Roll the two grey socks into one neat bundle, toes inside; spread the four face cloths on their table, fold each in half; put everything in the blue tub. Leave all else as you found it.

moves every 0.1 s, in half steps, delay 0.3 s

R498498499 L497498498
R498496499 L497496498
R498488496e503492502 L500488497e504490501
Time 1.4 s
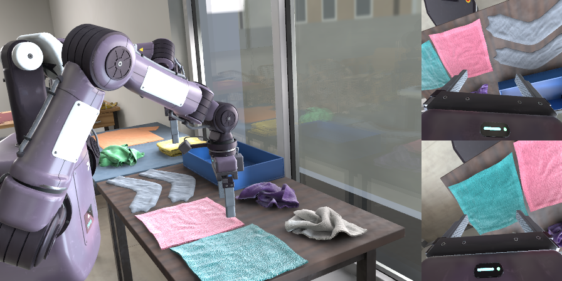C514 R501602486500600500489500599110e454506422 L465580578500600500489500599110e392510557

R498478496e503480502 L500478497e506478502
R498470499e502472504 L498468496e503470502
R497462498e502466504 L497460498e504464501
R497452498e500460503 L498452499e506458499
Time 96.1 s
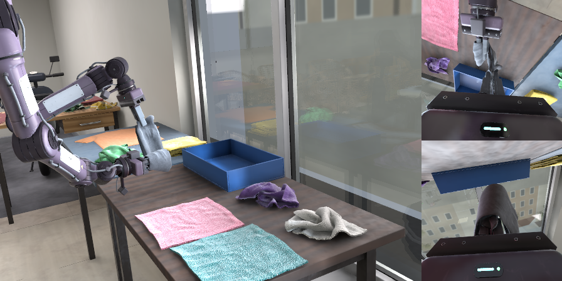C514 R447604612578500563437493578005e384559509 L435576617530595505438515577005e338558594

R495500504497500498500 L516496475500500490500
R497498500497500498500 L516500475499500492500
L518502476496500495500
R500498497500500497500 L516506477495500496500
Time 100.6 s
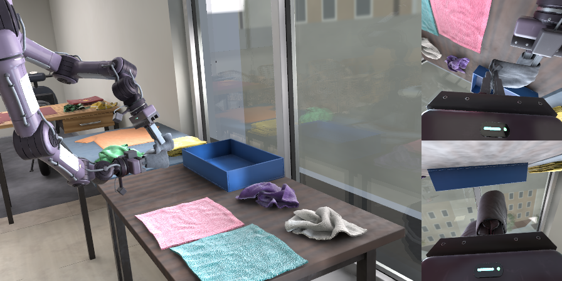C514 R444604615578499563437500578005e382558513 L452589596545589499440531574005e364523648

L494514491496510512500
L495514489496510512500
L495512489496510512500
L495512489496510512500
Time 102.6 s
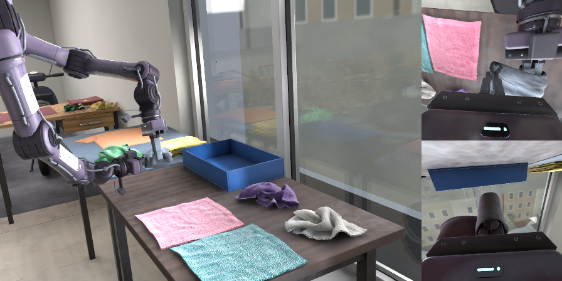C514 R444604615578499563437500578005e382558513 L449600591510598482453521586005e378518637

L496490499
L497488500501500498530
L500484503505496494500
L504478508508492489503
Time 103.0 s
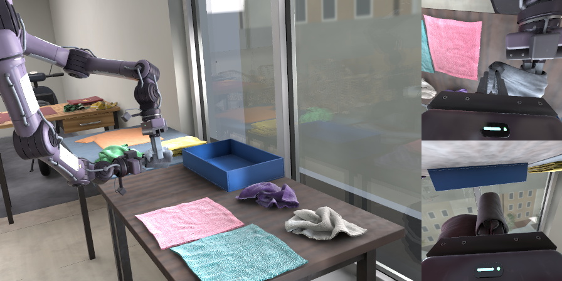C514 R444604615578499563437500578005e382558513 L449599590510598482453521586014e378518637

L506472512509492487500
L509470514509492487500
L511470518511492488500
L509472519511494488504
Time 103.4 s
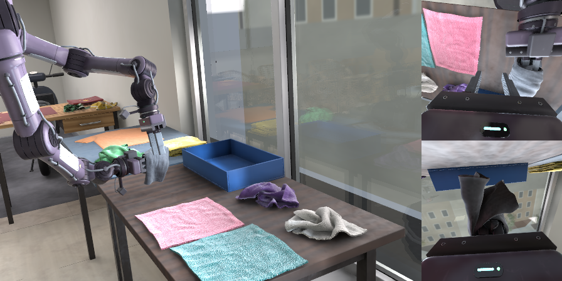C514 R444604615578499563437500578005e382558513 L450595592516598486451520585046e377517639

L504478518511494488500
L499484519510492490500
L493492517507494493500
L490498517507496497504e496492509
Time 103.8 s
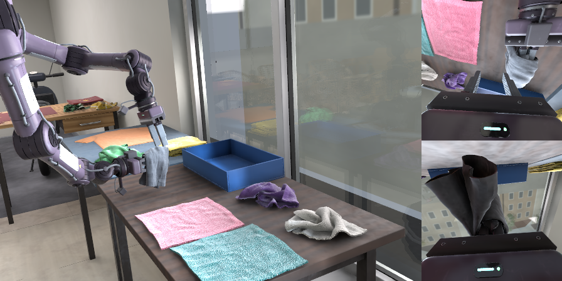C514 R444604615578499563437500578005e382558513 L452589596526596495448518584050e375515643

L488500521506496502500
L485498524506498502500
L482500529506498499500
L479500532506496499505
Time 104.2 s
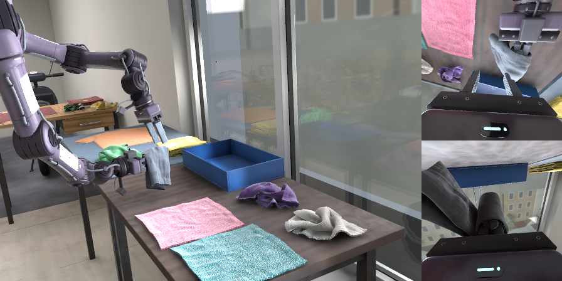C514 R444604615578499563437500578005e382558513 L451588600530595502445515582054e373514645

L478500534506496502500
L479500536506498502500
L478500541507496500500
L474500543507496500504
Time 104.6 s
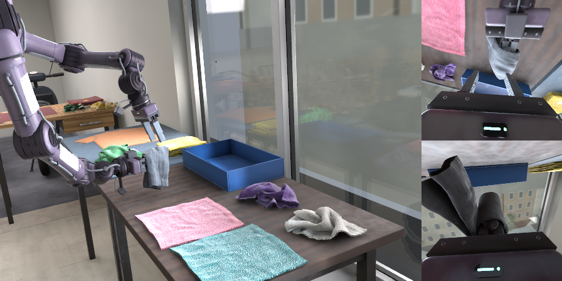C514 R444604615578499563437500578005e382558513 L448588606530595506444512582059e370514649

L470500545504498501500
L470502548504498501500e471490526
L470502552507496500500
L468502554507496500505
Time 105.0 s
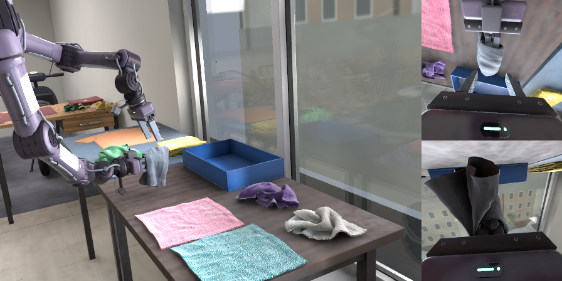C514 R444604615578499563437500578005e382558513 L442588617528595512441507581063e365513653

L466504554506496502500
L464504556506496499500
L462504559506498499500
L464504553504498501500
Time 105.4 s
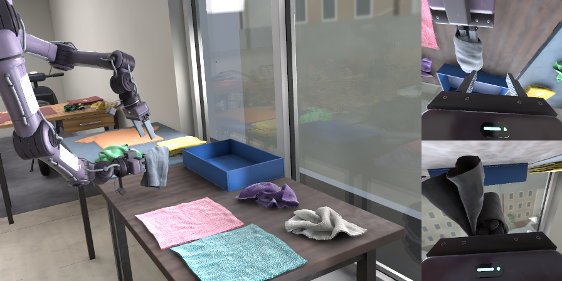C514 R444604615578499563437500578005e382558513 L435589629528595517439503579068e358511659

L480502528504498501500
hold
hold
hold
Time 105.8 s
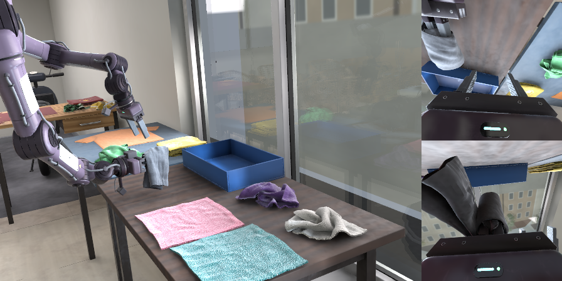C514 R444604615578499563437500578005e382558513 L427590641527594521438501578068e347510665

hold
hold
hold
hold
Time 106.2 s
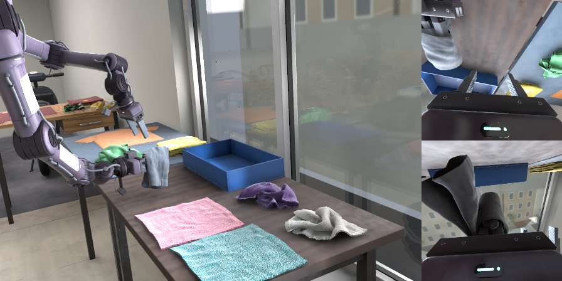C514 R445604615578499563437500578005e382558513 L428591641527594522438500578068e347510665

hold
hold
hold
hold
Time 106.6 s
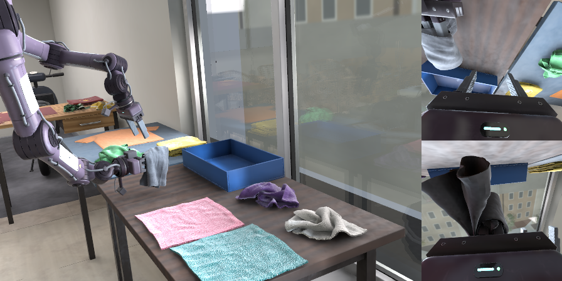C514 R444604615578499563437500578005e382558513 L427591641527594522438500578068e347510665

hold
hold
hold
hold
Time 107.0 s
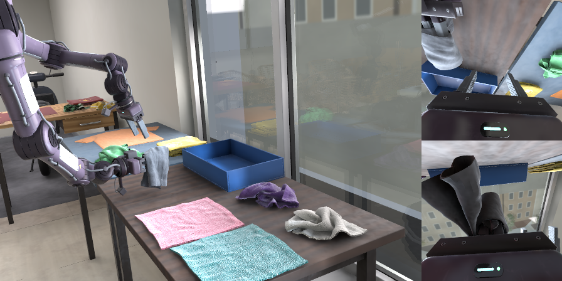C514 R444604615578499563437500578005e382558513 L428591641527594522438500578068e347510665

hold
hold
hold
hold
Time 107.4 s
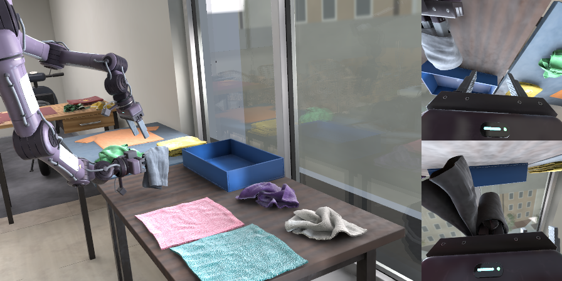C514 R444604615578499563437500578005e382558513 L428591641527594522438500578068e347510665

hold
hold
hold
hold
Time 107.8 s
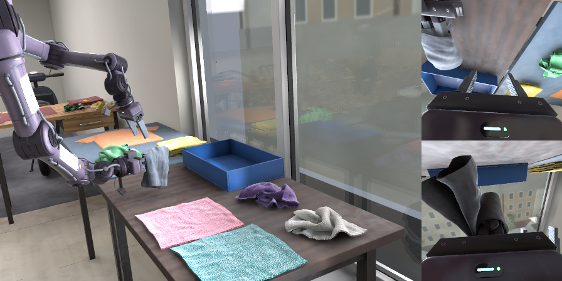C514 R444604615578499563437500578005e382558513 L427591641527594522438500578068e347510665

hold
hold
hold
hold
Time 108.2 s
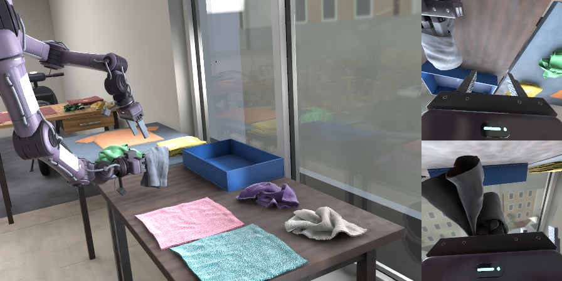C514 R444604615578499563437500578005e382558513 L428591641527594522438500578068e347510665

R500498497486500495500
R500500497474498488500
R500500497469496488500
R500500497469498488500
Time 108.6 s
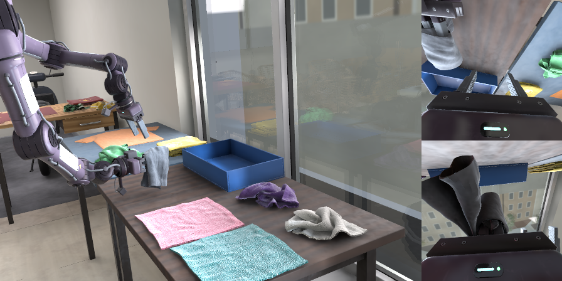C514 R444604615578500563437502578005e382558513 L427591641527594522438500578068e347510665

R498500499471498486500
R497500498469496485500e524496495
R500500497468498486500
R501498496469498488500
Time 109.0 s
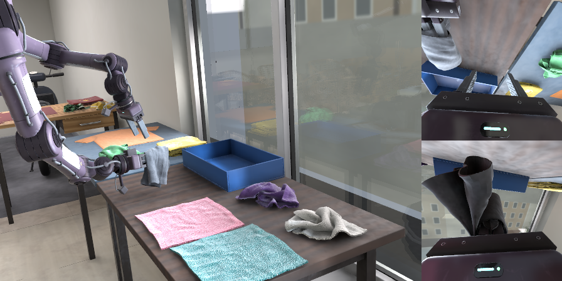C514 R444605615577507563437525574005e385558509 L428591641527594522438500578068e347510665

R500500497472496487500
R500498497469496485500
R500498497465496477500
R498498499462492470500
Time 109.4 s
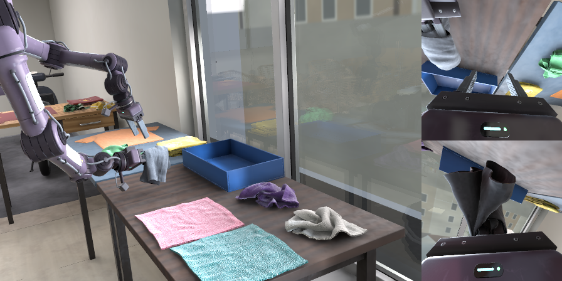C514 R444605615577514563439547564005e389558507 L428591641527594522438500578068e347510665

R498500499459492468500
R500498497457492467500
R500498497457490467500
R500498497460490466500e524492508
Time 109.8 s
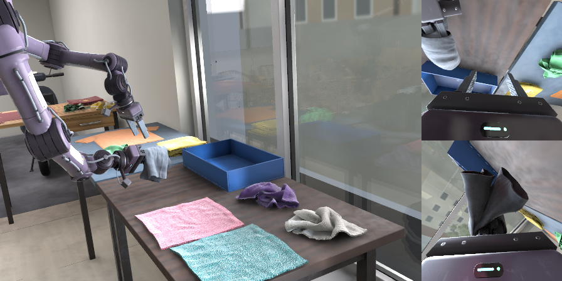C514 R444605615577517562448573544005e392557507 L427591641527594522438500578068e347510665

R500498497460492466500
R500498497457492467500
R498498499457490467500
R500498497459490468500
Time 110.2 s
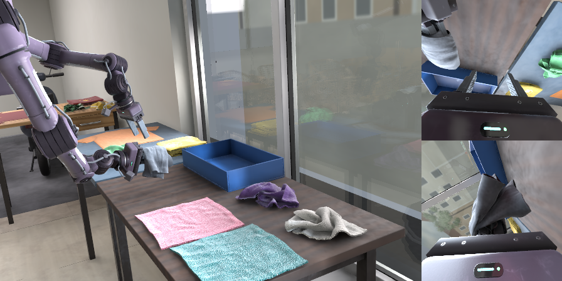C514 R444605615577517562468594514005e397556508 L427591641527594522437500578068e347510665

R499498494459492468500
R500496497460492466500
R498498499459490465500
R498498499457490467500e521490512
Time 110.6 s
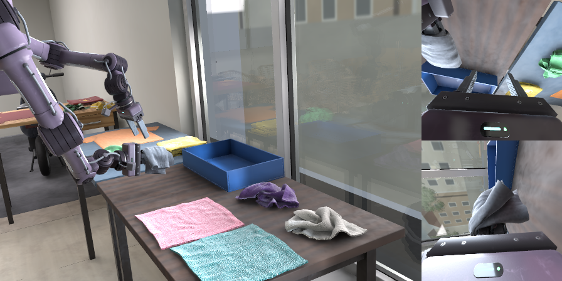C514 R444605615577517562493598482005e400555509 L428591641527594522438500578068e347510665

R500498497459490468500
R500498497462492470500
R500498497477496481500
R500498497493498493500
